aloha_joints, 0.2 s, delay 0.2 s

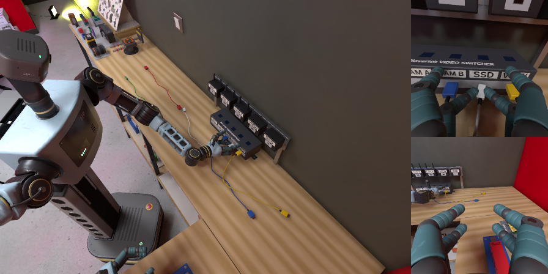R joints 21 124 -72 128 61 45 108, 392 -362 1076, 83 52 -21, 53 -85 1, 44, tips 19 -30 131, 19 30 131, -19 29 131, -19 -30 131. L joints 37 13 -58 62 138 75 12, 651 225 904, 78 58 -21, 61 -79 6, 96, tips 19 49 135, 19 -63 131, -19 -9 129, -19 14 129. Torso joints 754. Base. Camera 579 -488 1852, -5 62 -79, 100 7 0
[0.648, 0.220, -1.011, 1.090, 2.407, 1.308, 0.218, 0.86, 0.019, 0.049, 0.135, 0.019, -0.063, 0.131, -0.019, -0.009, 0.129, -0.019, 0.014, 0.129, 0.369, 2.163, -1.250, 2.240, 1.063, 0.794, 1.885, 0.39, 0.019, -0.030, 0.131, 0.019, 0.030, 0.131, -0.019, 0.029, 0.131, -0.019, -0.030, 0.131, 0.754, 0.000, 0.000, 0.000]

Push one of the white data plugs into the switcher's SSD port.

[0.670, 0.199, -1.013, 1.037, 2.412, 1.285, 0.207, 1.00, 0.017, 0.090, 0.117, 0.019, -0.069, 0.131, -0.019, -0.019, 0.127, -0.019, 0.027, 0.128, 0.368, 2.158, -1.244, 2.235, 1.062, 0.788, 1.890, 0.39, 0.019, -0.031, 0.131, 0.019, 0.029, 0.131, -0.019, 0.029, 0.131, -0.019, -0.030, 0.131, 0.753, 0.000, 0.000, 0.000]
